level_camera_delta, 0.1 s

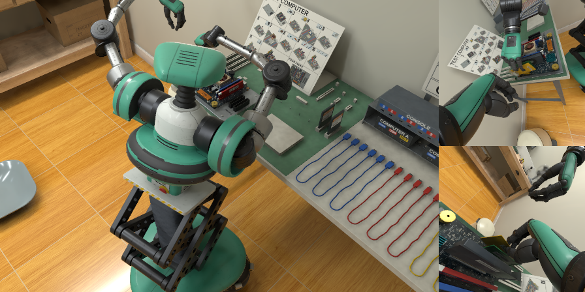R -64 1021 1468, 19 93 30, -63 -12 77, 0, tips 14 39 124, 24 50 125, 6 52 125, -10 43 56, -22 42 51. L -200 941 1565, 0 100 1, -94 -1 34, 6, tips 15 -37 125, 23 -57 126, 6 -57 125, -10 -40 66, -21 -39 60. Base. Camera 1964, -1 74 67, 100 1 0

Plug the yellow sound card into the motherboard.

R496500497505500495500t502514495i497493497m500493496r500500500l501499500 L500500500500500500501t500500500m500499501r500500500l500500500 B500500500
